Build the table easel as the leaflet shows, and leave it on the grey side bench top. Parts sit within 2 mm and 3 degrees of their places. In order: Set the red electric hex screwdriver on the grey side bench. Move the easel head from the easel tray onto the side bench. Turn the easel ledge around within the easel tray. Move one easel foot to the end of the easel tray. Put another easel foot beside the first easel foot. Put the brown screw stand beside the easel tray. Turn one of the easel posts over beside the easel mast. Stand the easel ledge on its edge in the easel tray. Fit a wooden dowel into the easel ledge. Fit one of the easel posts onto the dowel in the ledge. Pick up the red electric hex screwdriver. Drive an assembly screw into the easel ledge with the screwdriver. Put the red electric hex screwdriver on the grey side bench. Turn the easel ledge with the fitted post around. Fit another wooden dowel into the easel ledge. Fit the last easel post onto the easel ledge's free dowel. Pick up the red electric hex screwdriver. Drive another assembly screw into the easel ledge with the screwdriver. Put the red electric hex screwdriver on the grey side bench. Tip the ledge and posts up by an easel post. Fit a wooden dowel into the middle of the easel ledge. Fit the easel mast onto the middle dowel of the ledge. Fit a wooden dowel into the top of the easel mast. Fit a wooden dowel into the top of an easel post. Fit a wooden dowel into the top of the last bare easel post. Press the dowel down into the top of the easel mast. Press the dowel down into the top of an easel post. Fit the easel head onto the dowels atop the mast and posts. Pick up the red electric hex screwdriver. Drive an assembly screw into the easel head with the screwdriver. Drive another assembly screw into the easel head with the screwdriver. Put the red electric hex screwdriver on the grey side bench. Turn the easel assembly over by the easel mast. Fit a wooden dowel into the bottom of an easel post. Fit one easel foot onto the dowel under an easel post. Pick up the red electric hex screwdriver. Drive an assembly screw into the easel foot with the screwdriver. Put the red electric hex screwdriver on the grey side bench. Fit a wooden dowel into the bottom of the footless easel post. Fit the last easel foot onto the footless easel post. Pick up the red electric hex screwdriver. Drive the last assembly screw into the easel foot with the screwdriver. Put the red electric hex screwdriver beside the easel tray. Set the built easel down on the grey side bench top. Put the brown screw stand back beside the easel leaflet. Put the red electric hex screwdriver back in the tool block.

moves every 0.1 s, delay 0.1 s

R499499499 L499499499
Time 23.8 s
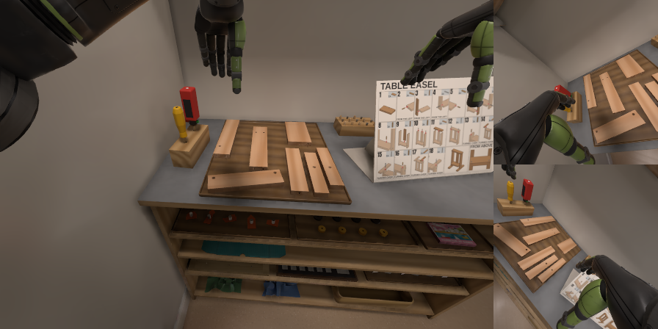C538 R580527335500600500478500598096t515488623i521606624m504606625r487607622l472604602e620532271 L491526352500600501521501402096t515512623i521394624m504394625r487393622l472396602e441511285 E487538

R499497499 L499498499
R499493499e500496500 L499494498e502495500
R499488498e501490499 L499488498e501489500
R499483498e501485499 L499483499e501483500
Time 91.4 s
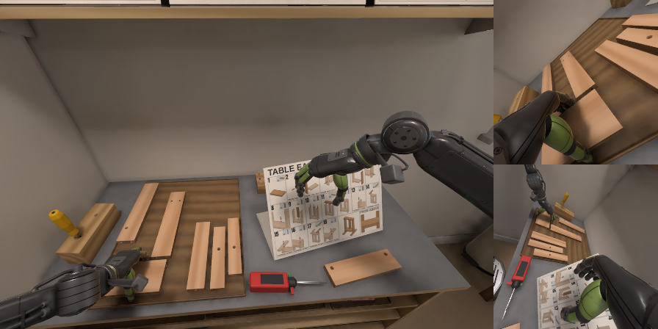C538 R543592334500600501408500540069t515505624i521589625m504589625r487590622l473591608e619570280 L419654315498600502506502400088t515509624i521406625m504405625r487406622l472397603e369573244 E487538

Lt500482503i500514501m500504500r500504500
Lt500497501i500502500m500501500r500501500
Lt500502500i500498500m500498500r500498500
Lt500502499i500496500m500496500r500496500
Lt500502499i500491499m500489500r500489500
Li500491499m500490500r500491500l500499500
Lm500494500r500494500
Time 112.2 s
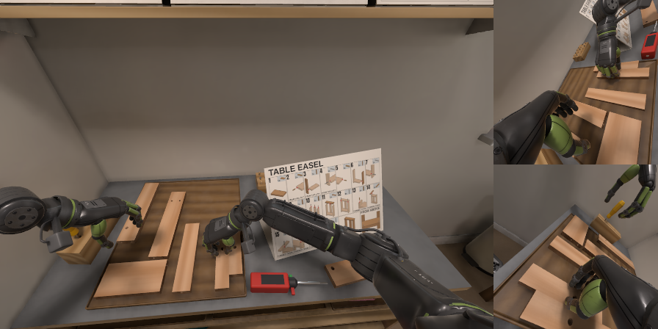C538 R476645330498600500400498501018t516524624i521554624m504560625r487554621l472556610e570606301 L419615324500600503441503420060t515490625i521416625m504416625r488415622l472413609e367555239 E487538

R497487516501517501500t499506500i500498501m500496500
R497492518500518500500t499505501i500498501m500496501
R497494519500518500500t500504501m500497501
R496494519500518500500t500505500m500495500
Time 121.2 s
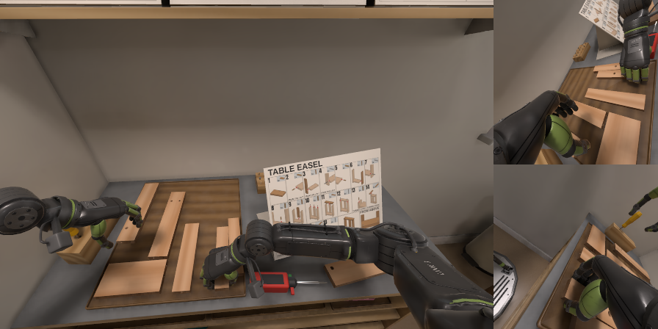C538 R477654309498600500400498492034t517518624i521566625m504566625r488567622l473563609e577601303 L419615324500600504441503420060t515490625i521416625m504416625r488415622l472413609e367555240 E487538

R490501498
R494501499
hold
Rt501543484
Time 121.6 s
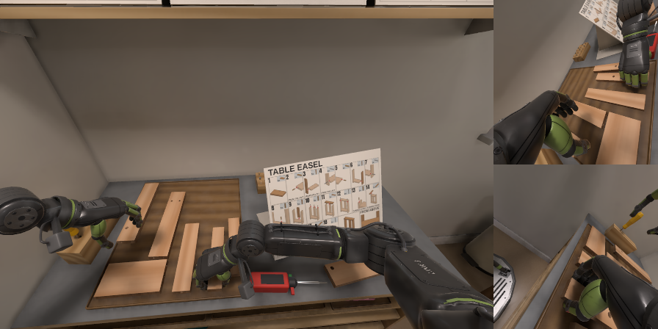C538 R474654308498600500400498492034t517517624i521566625m504566625r488566621l473563609e574602304 L419615324500600504441503419060t515490625i521416625m504416625r488415622l472413609e367555240 E487538

hold
hold
R501499499500500500500
hold
Rt500542485
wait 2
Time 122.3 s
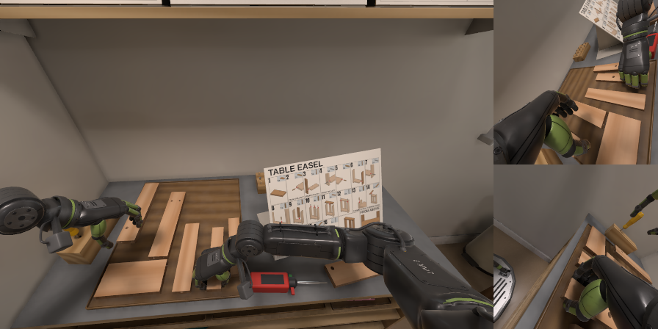C538 R474654308498600500400498492033t517518624i521566625m504566625r488566621l473563609e574602304 L419615324500600503441503420060t515490625i521416625m504416625r488415622l472413609e367555240 E487538

Rt499531491i499483494m501492497r500496499
Rt500509499i500495499m500498499r500499500
Rt500499500i500501500m500501500r500501500l500501500
Rt500497500i500503500m500503500r500503500l500504500
Rt500496499i500506500m500505500r500507500l500507500
Rt499493499i500514499m500512500r500513500l499516500
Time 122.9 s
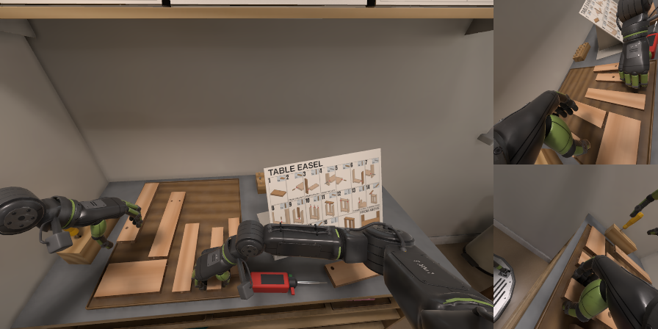C538 R474654308498600500400498492041t517514624i521570626m504570625r488570622l473567609e574602304 L419615324500600504441503420060t515490625i521416625m504416625r488415622l472413609e367555240 E487538

Rt498496500i500510500r500510500l500514500
Rt499500500m500506500l500510500
Rt499503500
Rt500503500
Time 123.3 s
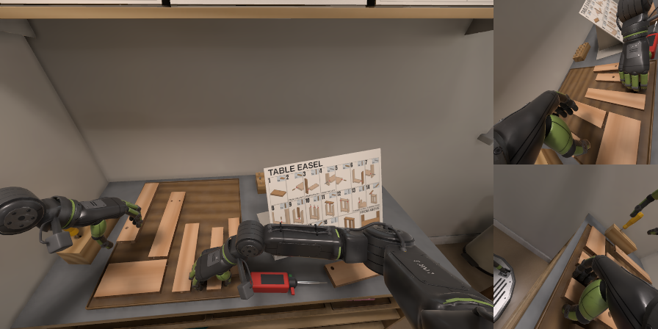C538 R474654308498600500400498492052t515512624i521580626m504580625r488580622l472582610e574602304 L419615324500600504441503420060t515490625i521416625m504416625r488415622l472413609e367555240 E487538

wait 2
R500490499500500501500t499501501
R500480501t500502501i500499500r500499500l500499500
R501477511t500511499i500495499m500498500
R501479522500501501500t500502500i500499500m501500500
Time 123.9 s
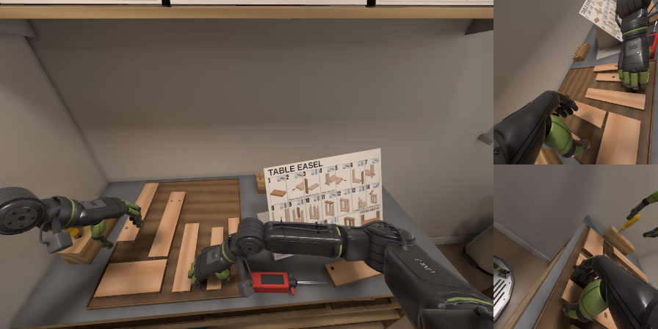C538 R474649309497600499400497492050t515514625i521580625m504580625r488580622l472582610e574599306 L419615324500600503441503420060t515490625i521416625m504416625r488415622l472413609e367555240 E487538

R501485531500502501500m500499500
R501491533i500501500
R501494528501501500500t500498500
R501495520
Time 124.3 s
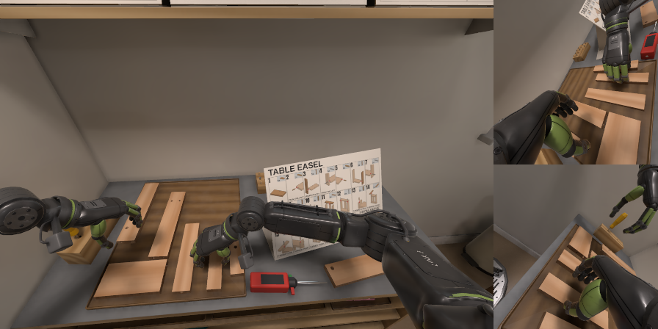C538 R474643322497600500400497494047t515516625i521578625m504579625r488579622l472582610e573596308 L419615324500600503441503419060t515490625i521416625m504416625r488415622l472413609e367555240 E487538

R501496512500501500500
R501498507
hold
hold
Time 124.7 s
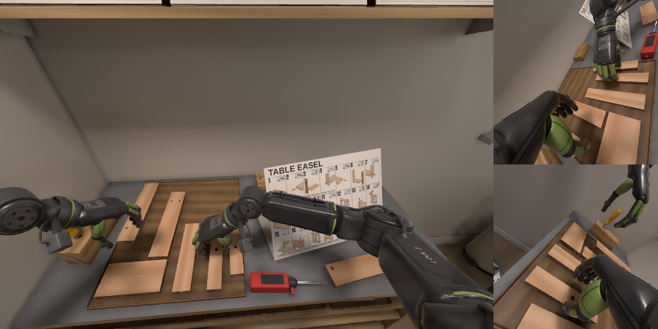C538 R474642327497600500400497495048t515515625i521578625m504578625r488579622l472582610e572595309 L419615324500600504441503420060t515490625i521416625m504416625r488415622l472413609e367555240 E487538

hold
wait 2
R502507499t500499500i500501500m500501500r500501500l500501500
R502515499
R501519499500499500500
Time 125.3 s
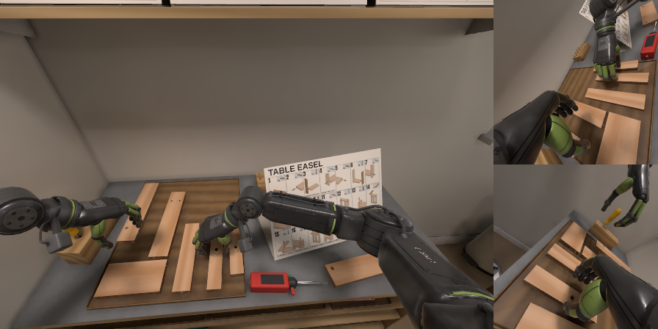C538 R474645327497600500400497495049t515515624i521579625m504579625r488580622l472582610e572596308 L419615324500600504441503419060t515490625i521416625m504416625r488415622l472413609e367555240 E487538

R501519499
R501516499
R501512499
R501508500
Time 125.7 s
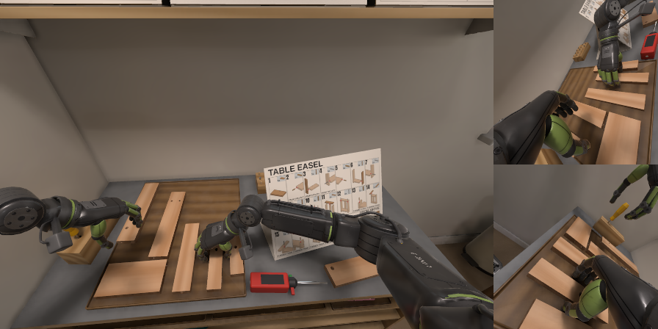C538 R474653327497600500400497494050t515514624i521579625m504579625r488580622l472583610e571599307 L419615324500600503441503420060t515490625i521416625m504416625r488415622l472413609e367555240 E487538

R501504499
R502503499
hold
Rt500505500i500495500m500495500r500495500l500497500
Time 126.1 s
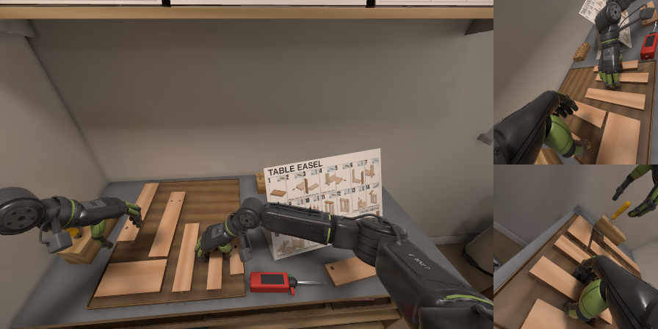C538 R474654328497600500400497494050t515514624i521579625m504579625r488580622l472583610e570600307 L419615324500600504441503420060t515490625i521416625m504416625r488415622l472413609e367555240 E487538

hold
Rt500505500i500495500m500495500r500495500l500497500
Rt500505500i500496500m500496500r500495500l500497500
Rt500505500i500496500m500496500r500495500l500497500
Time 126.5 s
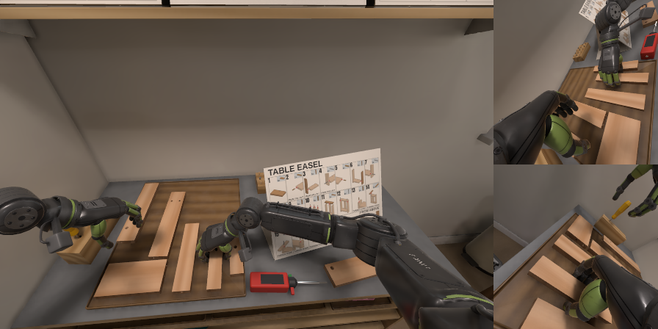C538 R474654328497600500400497494043t515515625i521573625m504573625r488574622l472579610e570599307 L419615324500600504441503420060t515490625i521416625m504416625r488415622l472413609e367555240 E487538

Ri500496500m500496500r500495500l500497500
Rt500506500i500496500m500495500r500495500l500497500
Ri500496500m500496500r500495500l500497500
Rt500503500i500496500m500495500r500494500l500497500
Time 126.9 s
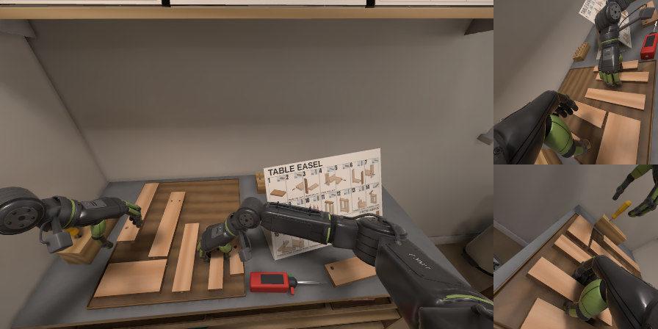C538 R474654328497600500400497494038t515515625i521568625m504568625r488568622l473575610e570599307 L419615324500600504441503420060t515490625i521416625m504416625r488415622l472413609e367555240 E487538

Ri499500500m501500500r500499500l500494500
Rt501520496i499494498m500497498r500497499l500492500
Rt502536490i499486495m500493497r500495498
Rt504546483i500480493m500490496r501494498
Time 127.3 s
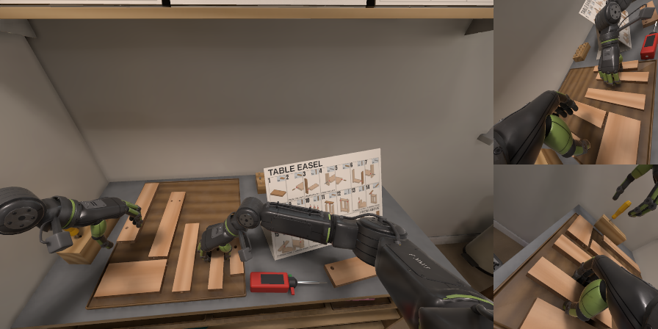C538 R474654328497600500400497494035t516517624i520567625m504567625r487566622l473567610e570599307 L419615324500600504441503420060t515490625i521416625m504416625r488415622l472413609e367555240 E487538

Rt504543484r501494498
Rt503544484i500478493m501488496l500498500
Rt503543484
hold
R501501498
R501492498
R501482500500501501500
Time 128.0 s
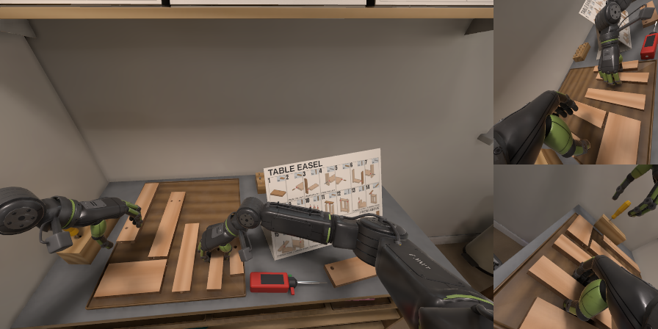C538 R474654328497600500400497494033t516518624i522567625m504567625r488566622l473564610e571599307 L419615324500600503441503420060t515490625i521416625m504416625r488415622l472413609e367555240 E487538

R499474509501505501500
R498475517500510500500
R496483525500514500500e493490508
R494490532500517500500
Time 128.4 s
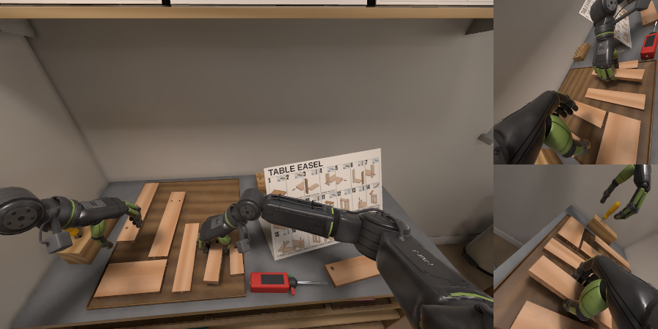C538 R473644333497600500400497505033t517519624i522567625m504567625r488566622l473564610e570595310 L419615324500600504441503420060t515490625i521416625m504416625r488415622l472413609e367555240 E487538

R494494535500519500500
R494494535500519501500
R494494534501519501500
R494494533501519500500
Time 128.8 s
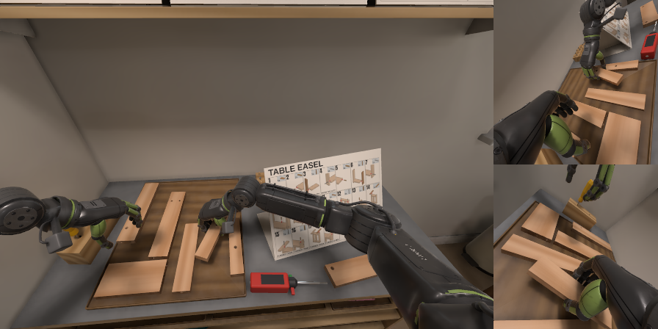C538 R470642348497600500405497532033t517519624i522567625m504567625r488566622l473564610e564594311 L419615324500600503441503420060t515490625i521416625m504416625r488415622l472413609e367555239 E487538

R494495531501519500500
R495496529501519500500
R495498526501519500500t501543484i498478492
R495500524501519500500
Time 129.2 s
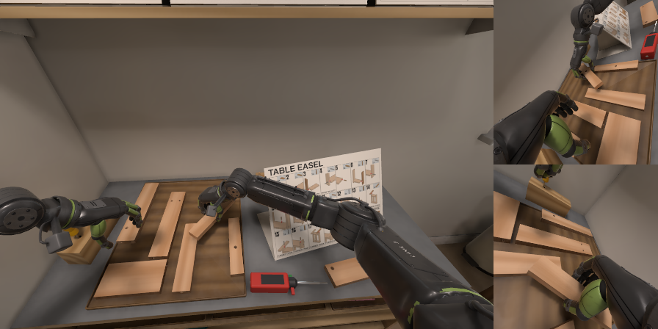C538 R467641362497600501419497558033t517519624i522567625m504567625r488566622l473564610e556593313 L419615324500600504441503420060t515490625i521416625m504416625r488415622l472413609e367555239 E487538

R495501522500519500500
R495502520500519500500
R495503517501519500500
R495504514501519500500e477497500
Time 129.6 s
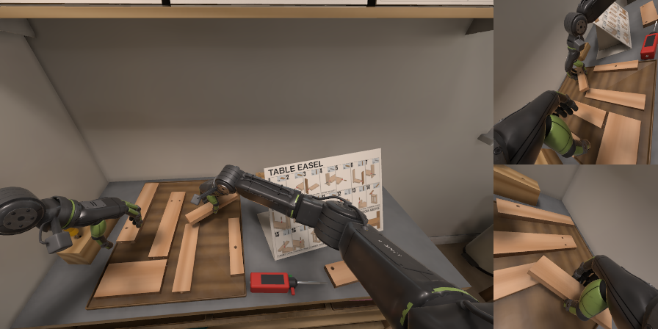C538 R465642372498600501439498579033t516519624i521567625m504567625r488566622l473564610e547593313 L419615324500600503441503420060t515490625i521416625m504416625r488415622l472413609e367555239 E487538

R495505512501518500500
R496506511501518500500
R497506508501517500500
R497505506500514500500
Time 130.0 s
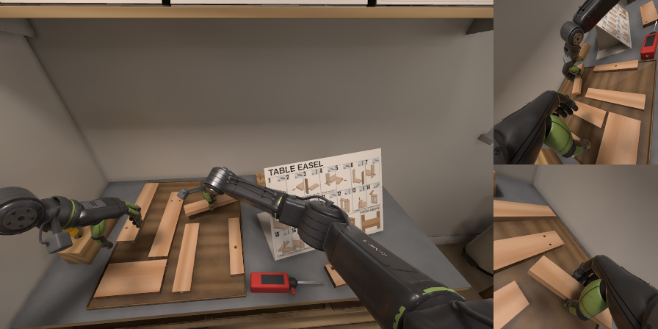C538 R462645378498600502463497593033t516519624i521567625m504567625r488566622l473564610e537593312 L419615324500600503441503420060t515490625i521416625m504416625r488415622l472413609e367555239 E487538

R498503504500509500500
R500500502501505500500
R501499500
hold
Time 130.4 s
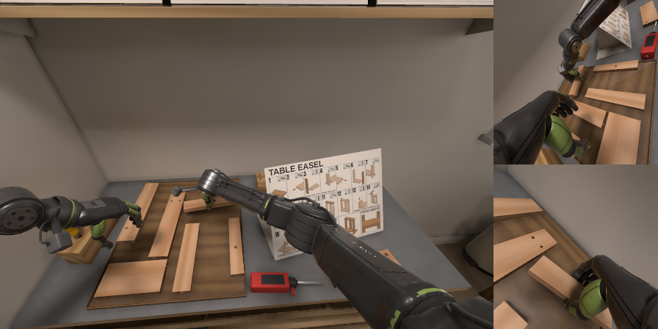C538 R461647379499600503475497597033t516519624i521567625m504567625r488566622l473564610e533592311 L419615324500600504441503420060t515490625i521416625m504416625r488415622l472413609e368555239 E487538

R501499499500500500500
Rt500543484i499477492
hold
hold
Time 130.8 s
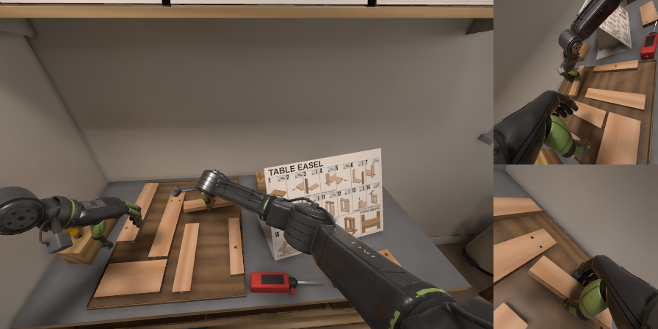C538 R461647379499600503475497597033t516519624i521567625m504567625r488567622l473564610e533592311 L419615324500600504441503420060t515490625i521416625m504416625r488415622l472413609e367555239 E487538

R503503498499497500500
R505508498499495500500
R505512499499497501500
R502512499
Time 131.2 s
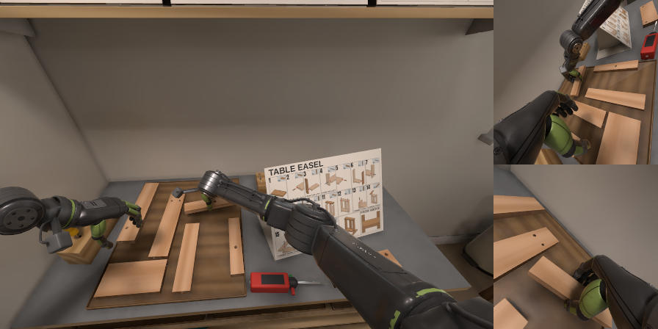C538 R462650379499600502471498596033t515519624i521567625m504567625r488567622l473564610e534594311 L419615324500600503441503420060t515490625i521416625m504416625r488415622l472413609e367555239 E487538

R501509498
R501505498
R501502499
hold
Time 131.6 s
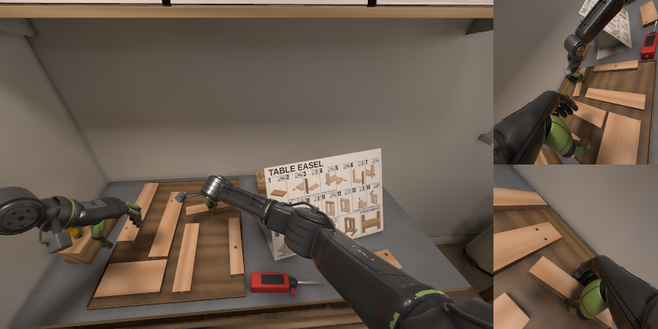C538 R462654379498600501471498596033t515519624i521567625m504567625r488567622l473564610e533595310 L419615324500600504441503420060t515490625i521416625m504416625r488415622l472413609e367555239 E487538

hold
hold
Rt500523495i500488497m500494498r500497499
Rt500501500i500500501m500499500r500500501
Rt500498500i500502500m500502500r500502500l500502500
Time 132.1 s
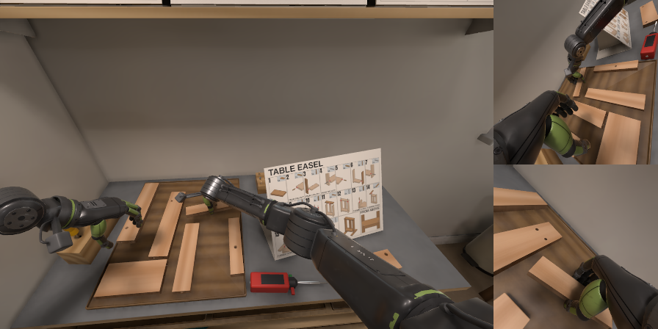C538 R462654380498600501471498596035t515517625i521568626m504567625r487567622l473564610e532595310 L419615324500600503441503419060t515490625i521416625m504416625r488415622l472413609e367555240 E487538

Rt500497500i500504500m500504500r500504500l500505500
Rt500493499i500511499m500511500r500509499l499516500
Rt500493500i500512500m500511500r500512500l500515500
Rt500494500i500507500l500511499
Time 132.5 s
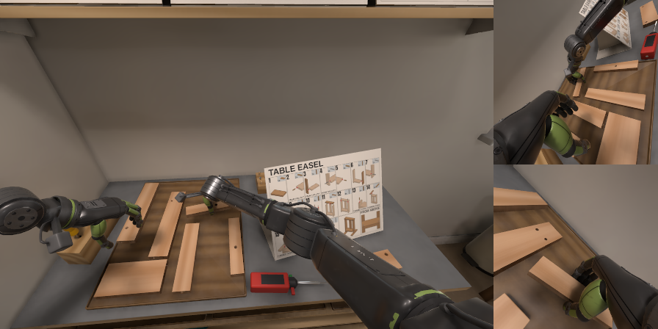C538 R462654379498600501471498596051t515512624i521578625m504578625r487577622l472578610e532594310 L419615324500600503441503420060t515490625i521416625m504416625r488415622l472413609e367555240 E487538

Rt500497500r500504500
Rt500499500
hold
Rt500501500
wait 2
R502489499t500502501 L501499499500507500500
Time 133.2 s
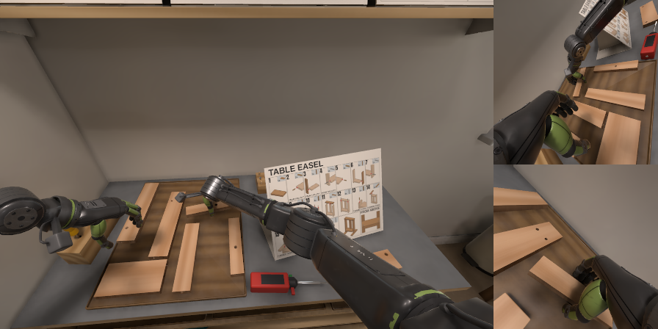C538 R462654379498600501471499596054t515511624i521580626m504581625r487580622l472583609e532595310 L419615324500600504441503420060t515490625i521416625m504416625r488415622l472413609e367555240 E487538

R503478500500499500500 L501499499500513500500
R507468501500496500500t500502500 L502499499500516500500
R513464502500493500500e521487511 L502499499500517500500
R522460504500488500500e530484513 L501499499499517500500
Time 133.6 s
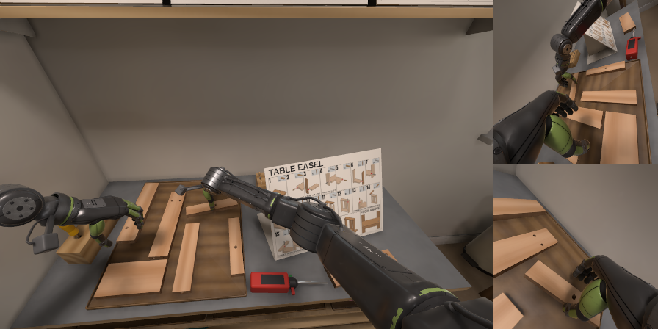C538 R465642380498600501465498594052t515513624i521580626m504581625r487580622l472583609e539591313 L419615324501600503424503435060t515490625i521415625m504416625r488415622l472413609e368556242 E487538

R528457506500484500500 L501498500500518500500
R532454507500482500500 L502499499500518500500
R533453507499481499500 L504499499500517500500t500496500i500505500m500505500r500505500l500505500
R533453507499480499500 L514504502500512500500
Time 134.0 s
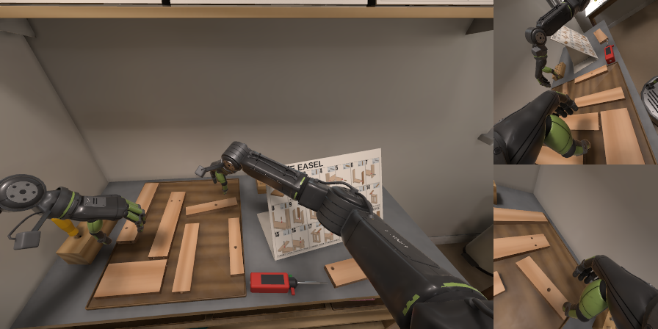C538 R477623383499600501442499582052t515514624i521580626m504581625r487580622l472583609e554583317 L419615324501600503410503457058t515490625i521417625m504417625r488416622l472415609e369558246 E487538

R532454507500481500500 L527510504500507500500t500496500i500505500m500504500r500505500l500504500e508502521
R533454507500481500500 L538514506500506499500t500497500i500502500m500501500l500502500e511502526
R533455506499481500500 L545515508500506499500t500486498i500507499m500504499e514507529
R529459505499484500500 L548517508500506499500t500495499i500503500m500502500e518509533
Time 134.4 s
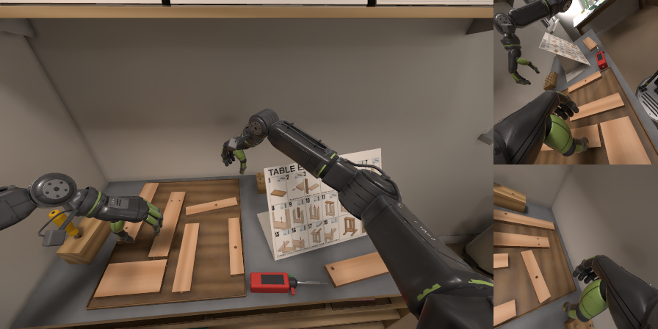C538 R491604386499600501421499561052t515514624i521580626m504581625r487580622l472583609e563574319 L434621327503600502406503467045t515482624i521423625m504422625r488421622l472419609e374559256 E487538

R524465505500486500500 L549517508500506499500t500502500i500499500m500500501
R519474503500489500500 L548517508500506499500m500498501
R513481502500492499500 L548516508501506498500m500499500
R508488501500496499500 L547516508501505498500
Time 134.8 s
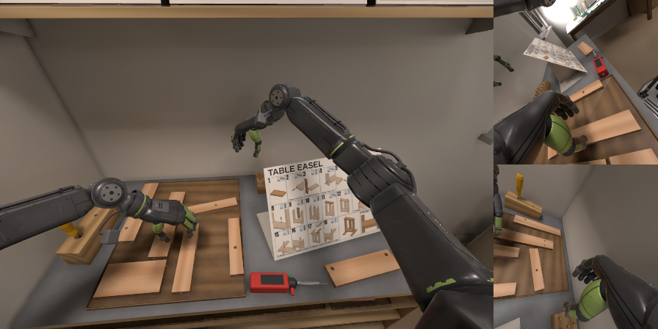C538 R499592387499600501412499547052t515514624i521580626m504581625r487580622l472583609e564567320 L455629331505600501403505476047t515484624i521422625m504422626r488421622l472419609e383564270 E487538

R505492499500498500500 L548517507500506499500e531513530
L548517507500506499500e534510530
L545516507501505499500
R500499499 L539514506501505499500
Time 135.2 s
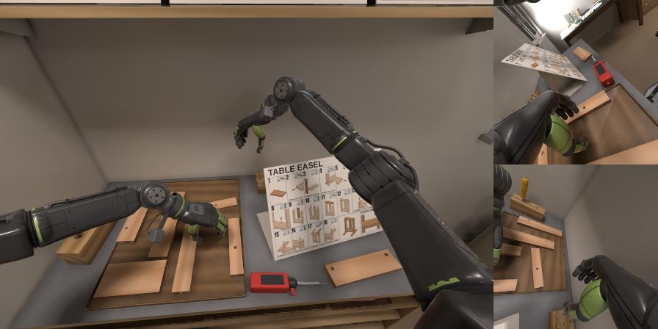C538 R501590387499600500411499545052t515514624i521580626m504581625r487580622l472583609e564566320 L475637334506600501401506485047t515484624i521422625m504422625r488421622l472419609e397569282 E487538

L532510505500504499500
L523507503500503499500
L516505502501502499500
L510503500501501499500
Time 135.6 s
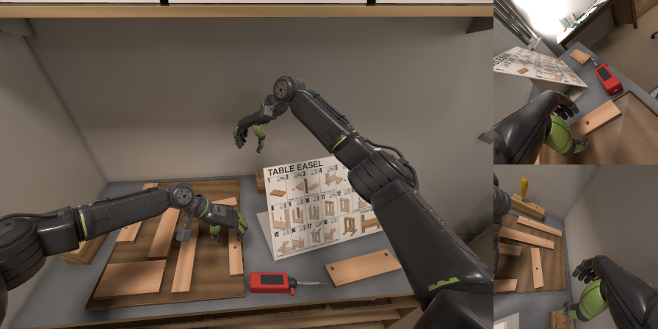C538 R500590388499600500411499545052t515514624i521580626m504581625r487580622l472583609e564566320 L486641336507600500401507490047t515484624i521422625m504422625r488421622l472419609e406574287 E487538

L506501499
L502500500
hold
hold
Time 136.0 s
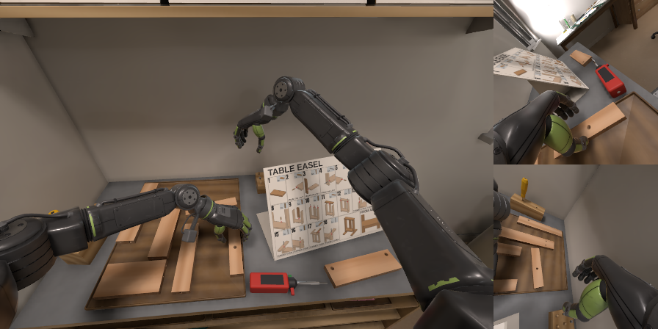C538 R500590388499600500411499545052t515514624i521580626m504581625r487580622l472583609e564566320 L488642337508600501401508490047t515484624i521422625m504422625r488421622l472419609e408575288 E487538

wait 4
R499498497 L499498498
hold
R499499498
hold
hold
L500507500500501500500
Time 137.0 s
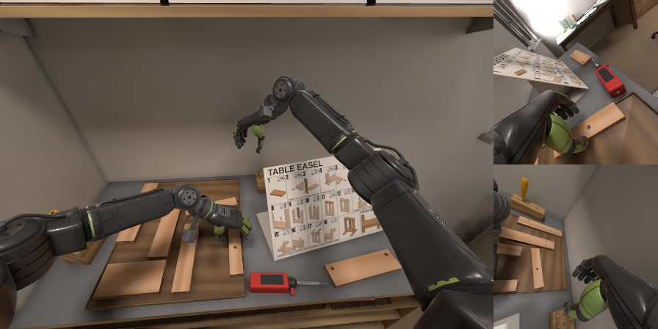C538 R500590387499600500411499545052t515514624i521580626m504581625r487580622l472583609e564566320 L488641336508600501401508490047t515484624i521422625m504422625r488421622l472419609e408575287 E487538

L500515502
L501519501e509511501
L500518500
L500516499
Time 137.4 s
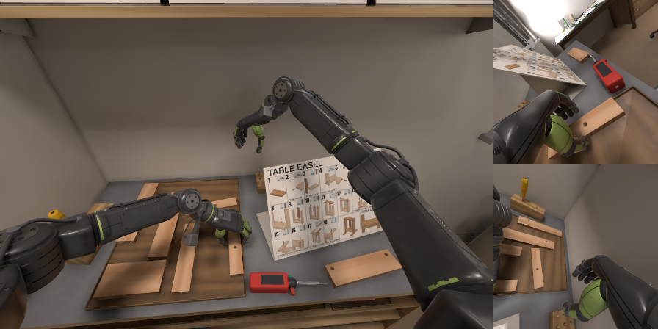C538 R500590387499600500411499545052t515514624i521580626m504581625r487580622l472583609e564566320 L488649337508600500401508491047t515484624i521422625m504422625r488421622l472419609e410579288 E487538

L500513499
L500508499
L499504498
hold
